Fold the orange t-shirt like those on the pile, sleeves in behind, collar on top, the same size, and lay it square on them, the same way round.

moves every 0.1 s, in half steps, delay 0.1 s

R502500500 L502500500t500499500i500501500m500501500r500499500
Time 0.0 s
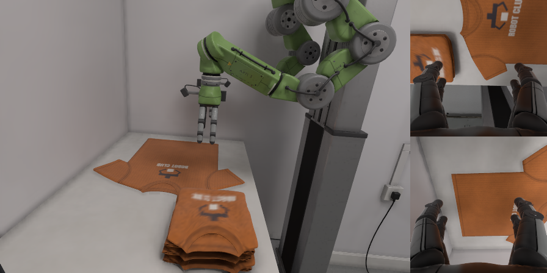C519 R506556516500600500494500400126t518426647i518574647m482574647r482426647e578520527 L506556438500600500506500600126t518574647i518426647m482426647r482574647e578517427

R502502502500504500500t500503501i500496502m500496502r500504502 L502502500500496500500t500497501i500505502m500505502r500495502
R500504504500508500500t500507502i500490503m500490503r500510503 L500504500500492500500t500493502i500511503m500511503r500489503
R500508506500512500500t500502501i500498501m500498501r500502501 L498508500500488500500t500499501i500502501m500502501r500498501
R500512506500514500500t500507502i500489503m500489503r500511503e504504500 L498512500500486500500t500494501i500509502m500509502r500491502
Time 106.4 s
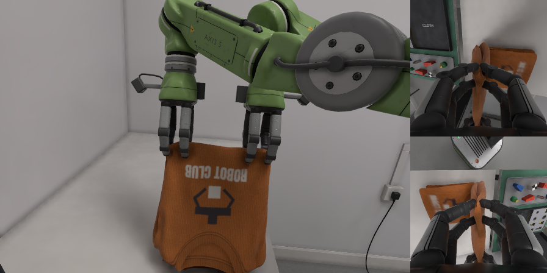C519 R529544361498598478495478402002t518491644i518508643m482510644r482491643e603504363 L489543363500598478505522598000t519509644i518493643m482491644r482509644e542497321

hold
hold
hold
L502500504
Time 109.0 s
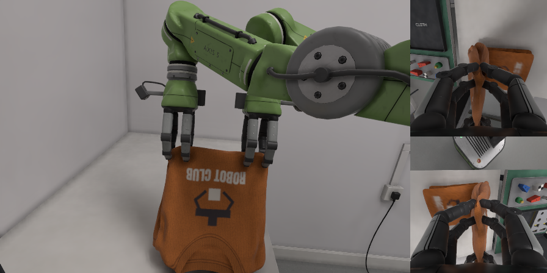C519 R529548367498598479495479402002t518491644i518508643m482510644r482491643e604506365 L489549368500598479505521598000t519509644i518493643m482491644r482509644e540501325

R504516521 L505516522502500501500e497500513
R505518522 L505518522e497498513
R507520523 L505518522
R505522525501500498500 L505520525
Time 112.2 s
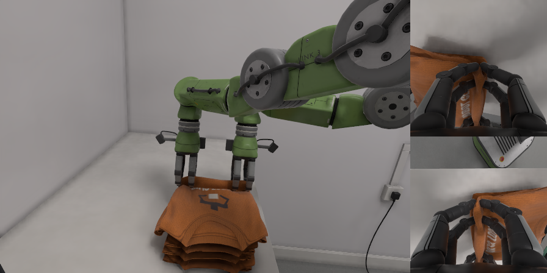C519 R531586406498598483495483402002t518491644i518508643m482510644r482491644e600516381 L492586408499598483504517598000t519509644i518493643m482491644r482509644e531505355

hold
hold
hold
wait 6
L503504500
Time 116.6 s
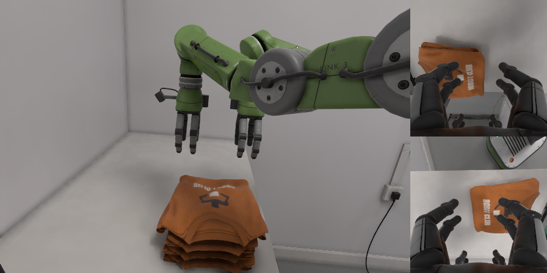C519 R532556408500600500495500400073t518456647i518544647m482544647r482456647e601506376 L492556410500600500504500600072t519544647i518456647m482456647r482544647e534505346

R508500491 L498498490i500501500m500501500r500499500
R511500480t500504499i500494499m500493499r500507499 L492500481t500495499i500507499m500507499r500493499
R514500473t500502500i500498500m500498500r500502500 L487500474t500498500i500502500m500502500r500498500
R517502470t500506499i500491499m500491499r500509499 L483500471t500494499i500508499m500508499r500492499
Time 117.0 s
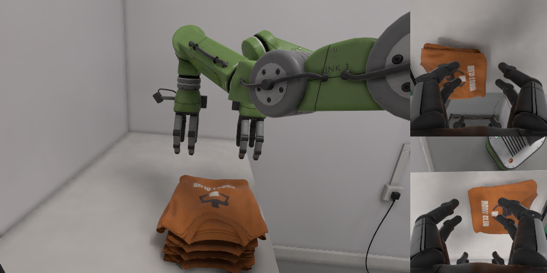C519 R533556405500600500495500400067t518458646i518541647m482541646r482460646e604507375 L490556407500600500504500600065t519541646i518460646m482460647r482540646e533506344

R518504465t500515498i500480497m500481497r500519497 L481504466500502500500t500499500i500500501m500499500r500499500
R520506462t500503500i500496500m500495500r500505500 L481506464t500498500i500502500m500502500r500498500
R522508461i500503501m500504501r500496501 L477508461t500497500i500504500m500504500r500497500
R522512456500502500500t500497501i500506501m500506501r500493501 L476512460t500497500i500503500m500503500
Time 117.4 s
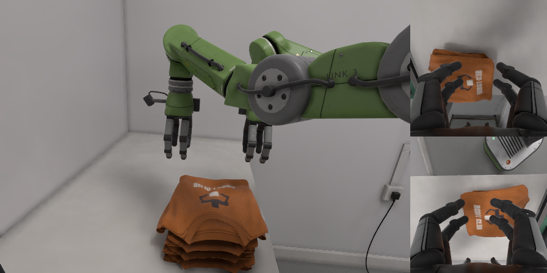C519 R537558397500600500495500400053t518464646i518533646m482533646r482467646e609510370 L485558400500600501505499600060t519539646i518462646m482462647r482538646e532508339

R524514455 L476514457t500497500i500504500m500504500r500495500
R525518453t500503500i500497500m500497500r500503500 L475514454t500490499i500514498m500514498r500485498
R525520453t500503500i500496500m500496500r500504500 L475518454499502502500t500496500i500503500m500503500r500498500
R522520454t500510498i500485497m500485497r500515497 L475520454t500492499i500511498m500511498r500490498
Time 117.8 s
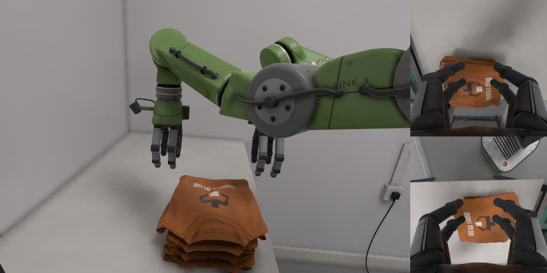C519 R542562387499600501494501400051t518466646i518533646m482533646r482466646e615514366 L479562390500600500506500600043t519531646i518472646m482472646r482528645e531511334

R521520455t500504500i500497500m500497500r500503500 L476522457t500499501i500498501m500498501r500502501
R521522455498502499500t500507499i500491499m500491499r500508499 L477522458i500501501m500500501r500499501
R521526458t500514497i500482495m500482495r500518495 L479524460t500499501i500501501m500501501r500499501
R519530461t500503501i500499501m500499501r500502501 L480528461t500493498i500510498m500510498r500491498
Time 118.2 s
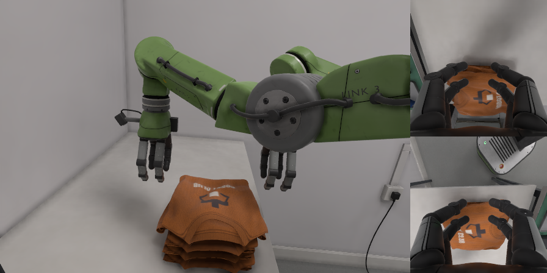C519 R546567378500600500493500400029t518476645i518521645m482521644r482478644e621517362 L474567381500600500506500600041t519529647i518473647m482472647r482527646e530514329

R517532463t500502500i500497500m500497500r500503500 L483532463t500496500i500502500m500502500r500498500
R518532465t500496502i500507503m500507503r500493503 L485530467500500500500t500493499i500510498m500510498r500490498
R514532470i500504502m500504502r500496502 L487530471t500500501i500498501m500498501r500501501
R514532473t500500501i500502502m500502502r500498502 L487530471t500497499i500505499m500505499r500496499
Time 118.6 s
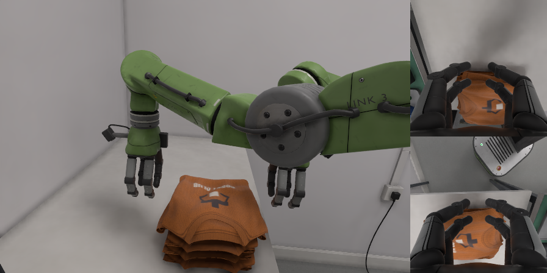C519 R549574371500600500493500400029t518477646i518522646m482522646r482478646e625521360 L470574374500600500506500600026t519522646i518480645m482480645r482520645e530517325

R512528476t500503499i500496499m500496499r500504499 L490528477t500492498i500512497m500512497r500489497
R509526479t500501500i500498500m500498500r500502500 L492524481t500499500i500501500m500501500r500499500
R508522484t500502500i500495499m500496499r500504499 L495520483t500495499i500506498m500506498r500494499
R507516488t500506498i500491497m500491497r500509497 L496516486t500503502i500492503m500492503r500507503
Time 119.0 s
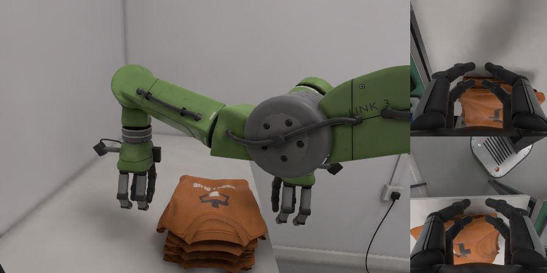C519 R551580366500600500493500400025t518478646i518520646m482520646r482480646e628524359 L468580369500600500506500600018t519519645i518485644m482485645r482516644e530519323

R506508492t500501500i500499500m500499500r500501500 Li500494502m500494502
Rt500499501i500504501m500504501r500497501 L501500498
Rm500506502
Lt500501500
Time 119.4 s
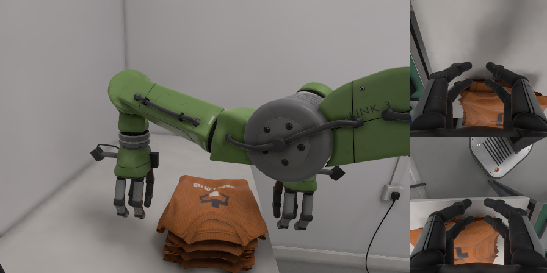C519 R551581365500600500493500400024t518479646i518519646m482520646r482480646e628524358 L467581369500600500506500600025t519521647i518480646m482479646r482521647e529519323

hold
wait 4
R502504501t500502500i500498500m500498500r500501500 L503502503t500498499i500503499m500503499r500497499
R502510501t500507498i500491497m500491497r500508498 L503508503t500493498i500510497m500510497r500489497
R502514501t500504500i500496500m500496500r500503500 L503514503t500496500i500504500m500504500r500496500
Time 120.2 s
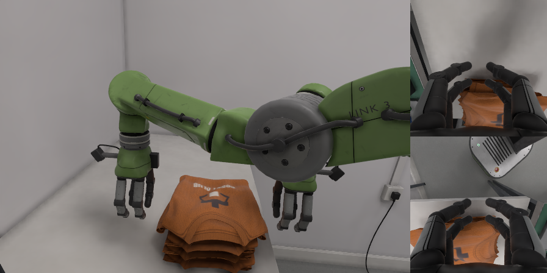C519 R551582365500600500493500400021t518482646i518518646m482518646r482481646e628525359 L467582369500600500506500600021t519519646i518482645m482482645r482518646e529519323

R502514501t500507498i500490497m500490497r500510497 L502514504t500492498i500511497m500511497r500489497
R500516503t500500501i500502502m500502502r500499502 L505516504t500501501i500498502m500498502r500502502
R502518504t500503500i500498501m500498501r500502501 L506518502t500498501i500502501m500502501r500498501
R500518503t500502501i500499502m500499502r500501502 L506516502t500499502i500500502m500500502r500499502
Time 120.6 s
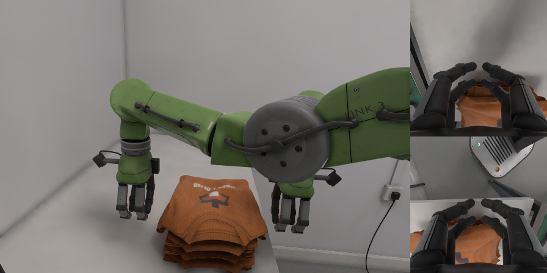C519 R551586366500600500493500400013t518486646i518514646m482514646r482485646e628526359 L467586370500600500506500600013t519515646i518486646m482486646r482513646e529520324

R499516502t500504501i500496501m500496501r500504501 L506514502t500496501i500503501m500503501r500496501
R497516500t500504500i500495500m500495500r500505500 L507514501t500495500i500504500m500504500r500495500
R496512499t500505500i500495500m500495500r500505500 L510512500t500494500i500505500m500505500r500495500
R494510501t500505500i500494500m500494500r500506500 L514508499t500494500i500505500m500505500r500494500
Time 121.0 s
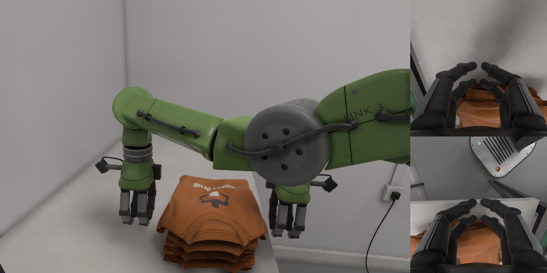C519 R550590366500600500493500400003t518491646i518509647m482509647r482490647e627527359 L469590370500600500506500600003t519509647i518490646m482490646r482509647e530521324

R492508501t500504500i500495500m500495500r500505500 L517506498t500495500i500505500m500505500
R490504500t500505498i500492497m500492497r500508497 L517504498t500496498i500506498m500506498r500493497
R493504499t500515492i500478488m500478488r500522488 L514502499t500485492i500520489m500521489r500479488
R494500501t500525485i500465476m500465476r500535476 L510500500t500475485i500534477m500534477r500465476
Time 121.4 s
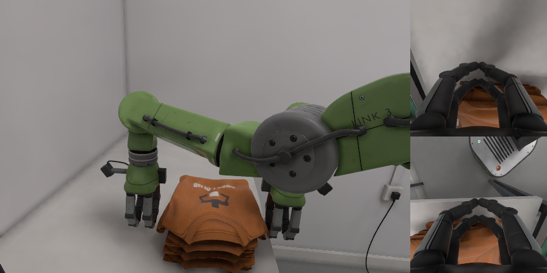C519 R548591366500600500493500400000t518494646i518506647m482505646r482494646e624527359 L471591370500600500506500600000t519505646i518494646m482494646r482505646e532523323

R497500500t500530479i500459467m500459467r500541467 L508500499t500470479i500541468m500542467r500458467
R497498500t500529480r500541468 L508498499m500541468
R496498499m500460468r500540468 L508496499r500460468
R494498501 L511496499
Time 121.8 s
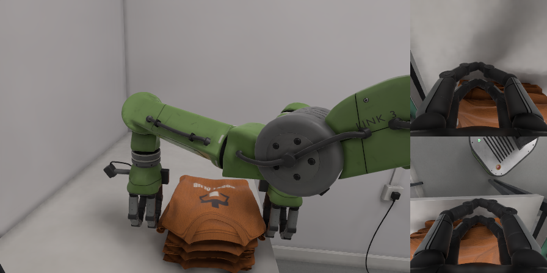C519 R546591367500600500493500400000t518496645i518505646m482504646r482495646e623527359 L473591370500600500506500600000t519503645i518494646m482494646r482504646e533523322

R492498501 L511498499
R492498501 L513500497
R493498499 L514498499
R492498501 L514496499
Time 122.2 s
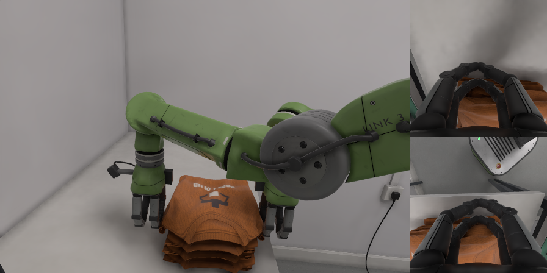C519 R544591367500600500493500400000t518496645i518505646m482504646r482495646e621526359 L475591370500600500506500600000t519503645i518494646m482494646r482504646e535524321

R492498501 L514496499
R492498501 L514498499
R490496500 L513496500
R492496501 L513496500
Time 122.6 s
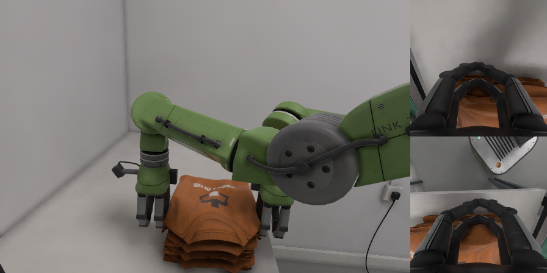C519 R542591367500600500493500400000t518496645i518505646m482504646r482495646e619526360 L477590370500600500506500600000t519503645i518494646m482494646r482504646e537525320

R492494501 L514498499
R492494501 L515498497
R489492501 L517498498
R486492501 L517500498t500472481
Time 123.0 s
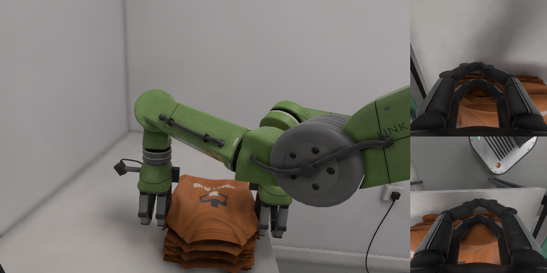C519 R542591367501600500493500400000t518496645i518505646m482504646r482495646e618526360 L478589370499600500506500600000t519503645i518494646m482495646r482504646e538525320

R486490501 L517502498
hold
hold
hold
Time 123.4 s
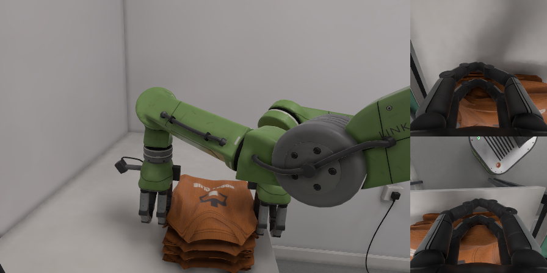C519 R541590367501600500493500400000t518496645i518505646m482504646r482495646e617525360 L478588370498600500507500600000t519503645i518494646m482495646r482504646e538525320

hold
hold
hold
hold
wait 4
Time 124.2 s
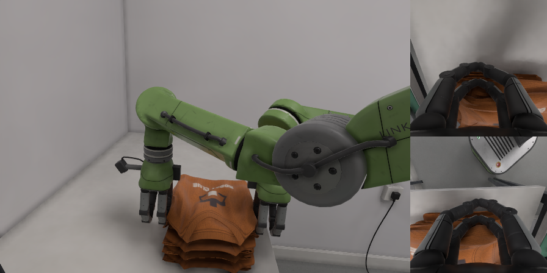C519 R541590367501600500493500400000t518496645i518505646m482504646r482495646e617525360 L478588370499600500507500600000t519503645i518494646m482495646r482504646e538525320

R497498500 L510508498
R503496500 L505508497
R510496500 L500506497
R517498498 L493504499
R523496498 L487496500
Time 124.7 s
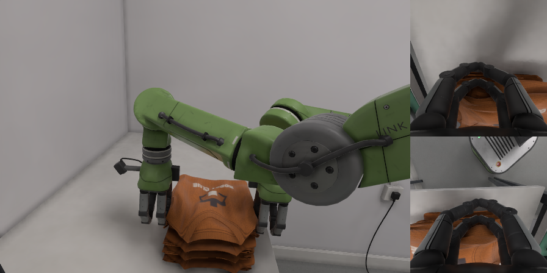C519 R542589367500600500493500400000t518496645i518505646m482504646r482495646e619526359 L478589370500600500506500600000t519503645i518494646m482495646r482504646e537524321

R523494498t500526483i500461471m500462472r500538472 L484490500t500474483i500538472m500538472r500462472
R521494499t500525484i500462472m500463473r500537473 L484488500i500538473m500537473r500463472
R518490500t500526482i500461470m500462471r500538471 L484488500t500473482i500539471m500539471r500462471
R517488498t500519488i500470479m500471480r500530480 L487486500t499481488i500530480m500530480r500471480
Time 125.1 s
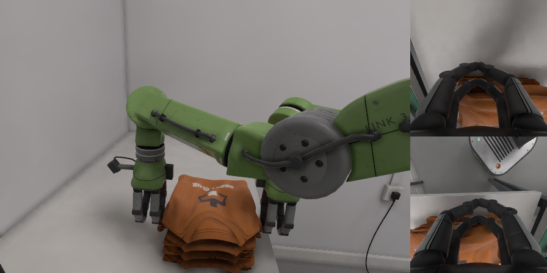C519 R546588367500600500493500400000t518496645i518505646m482504646r482495646e623526359 L474588370500600500506500600000t519503645i518494646m482495646r482504646e534523322

R514484499t500506497i500488494m500488494r500512494e511490499 L489482501t499494497i500513494m500513494r500489494e493498505
R514480499t500493501i500505500m500506500r500494500 L490480500t500508501i500495500m500495500r500507500
R513478497t500495501i500504501m500504501r500496501 L492478501t500505501i500497501m500496501r500505501
R508478499t500493501i500508501m500508501r500492501 L494478501t500508501i500492501m500492501r500508501
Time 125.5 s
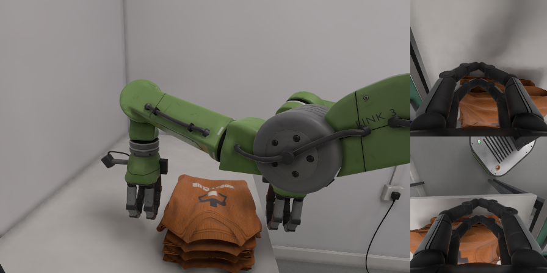C519 R548584366500600500493500400000t518492646i518507646m482507646r482493646e626524359 L471584370500600500506500600000t518508646i518493646m482493646r482507646e532522323

R507480501t500497501i500504501m500504501r500496501 L497480500t500503501i500496501m500496501r500504501
R506482499t500496500i500505500m500505500r500495500 L498482499t500504500i500495500m500495500r500505500
R504486498 L500486500
R503492500
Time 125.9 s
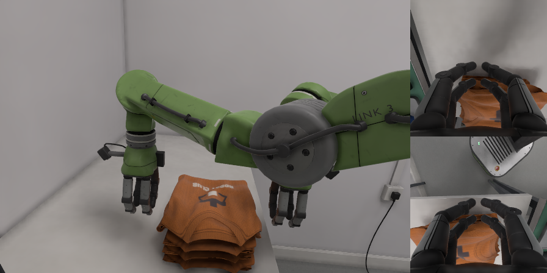C519 R549581366500600500493500400010t518487647i518513647m482513647r482487647e626523359 L470580370500600500506500600010t518513647i518487647m482487647r482513647e531520323

Rt500499500 L503496500t500501500
hold
hold
R503502500 L501502498
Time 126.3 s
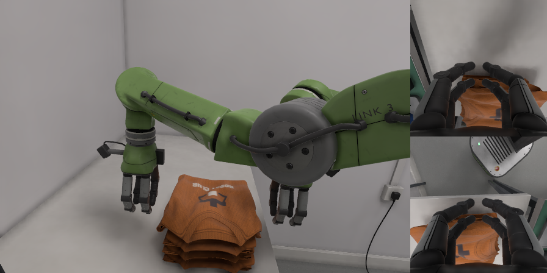C519 R549580366500600500493500400013t518486647i518514647m482514647r482486646e626523359 L470580370500600500506500600013t518514647i518486646m482485647r482514647e531520323

R501508498 L500508497
R501512498 L500512497
R500514500 L500516497
R497516500 L500518497
